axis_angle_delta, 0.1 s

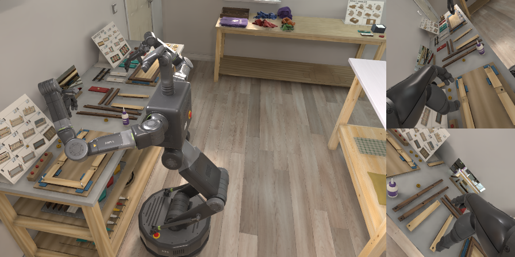R 330 -398 274, 0 0 -100, 95 30 0, 96, tips 15 -12 123, 21 106 124, 4 106 125, -13 107 122, -28 104 102. L 471 139 290, -1 0 -100, -21 98 0, 47, tips 15 -16 125, 24 -77 126, 6 -77 126, -10 -40 66, -21 -39 59. Base. Camera -346 1189 1119, 14 -77 -62, -98 -19 1

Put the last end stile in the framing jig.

right position: 0.0 0.0 0.0; rotation: 0.73 -0.68 0.02 0.1; thumb: 0.0 0.0 0.0; index: 0.0 0.0 0.0; middle: 0.0 0.0 0.0; ring: 0.0 0.0 0.0; little: 0.0 0.0 0.0
left position: 0.0 0.0 0.0; gripper: 4.7; thumb: 0.0 0.1 0.0; index: 0.0 0.0 0.0; middle: 0.0 0.0 0.0; ring: 0.0 0.0 0.0; little: 0.0 0.0 0.0
base: 0.0 0.0 -0.2
